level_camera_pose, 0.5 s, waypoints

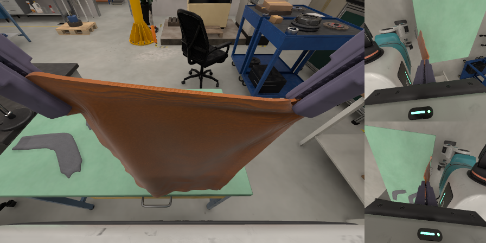R 128 91 101, -31 95 10, -2 9 -100, 4. L -130 92 99, 30 95 10, -4 -9 99, 3. Base. Head 0 52. Camera 704, 0 78 62, 100 0 0
R532523275469595510498509400004 L468523275530595510496491599003 B500500500 E500500

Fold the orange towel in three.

R532523275469595510497509400004 L467523275530595510496491599000 E499500
